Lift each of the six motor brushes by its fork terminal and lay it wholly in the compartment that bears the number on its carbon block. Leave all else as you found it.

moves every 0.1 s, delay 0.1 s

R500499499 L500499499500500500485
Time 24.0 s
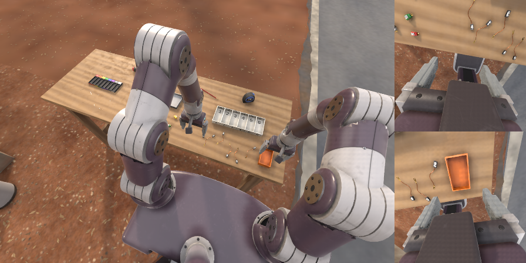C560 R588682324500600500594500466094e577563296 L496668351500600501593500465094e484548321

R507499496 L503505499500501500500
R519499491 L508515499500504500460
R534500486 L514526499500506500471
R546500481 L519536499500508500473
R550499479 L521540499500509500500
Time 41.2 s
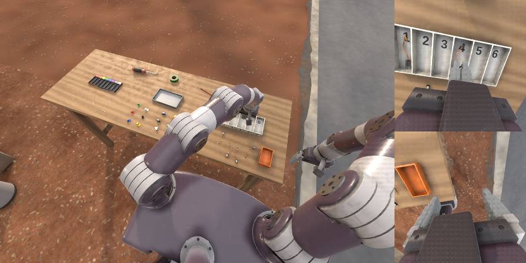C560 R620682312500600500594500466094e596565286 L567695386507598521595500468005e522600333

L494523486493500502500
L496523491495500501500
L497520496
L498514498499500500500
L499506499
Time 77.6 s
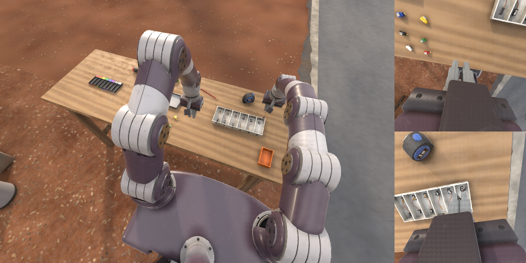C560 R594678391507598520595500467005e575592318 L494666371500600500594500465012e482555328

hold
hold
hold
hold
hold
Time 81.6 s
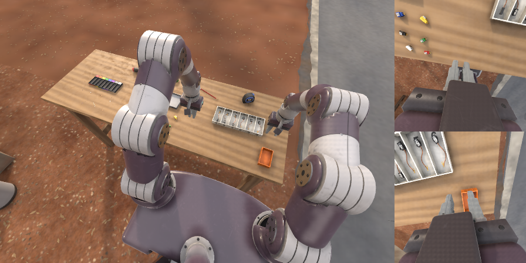C560 R593678352501600501594500466033e577571305 L494666371500600500594500465012e482555329

R508476466
R506482474
R504487483
R502493491
R500498496499500500503
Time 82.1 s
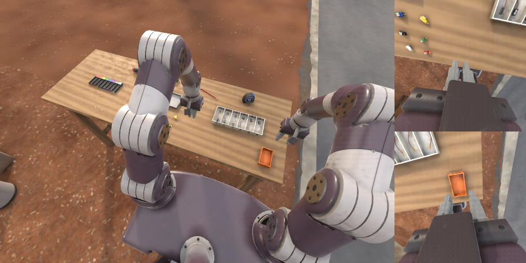C560 R597667336500600501594501465038e578558294 L494666372500600500594500465012e482555329

hold
R500499499
hold
hold
hold
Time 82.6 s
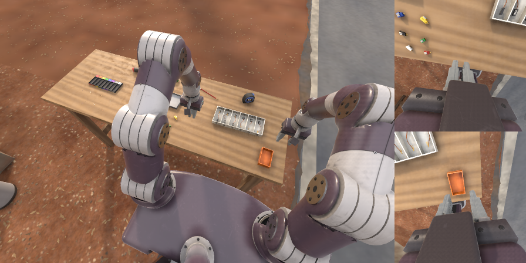C560 R597666335500600500594500465041e578558293 L494666371500600500594500465012e482555329

hold
hold
hold
hold
hold
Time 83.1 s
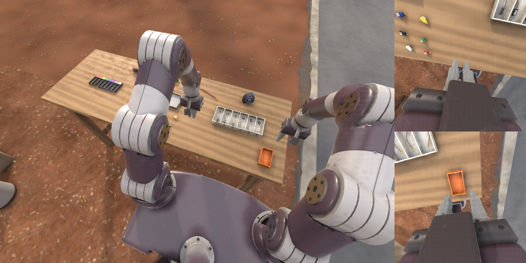C560 R597666335500600500594500465041e578558293 L494666371500600500594500465012e482555329

done
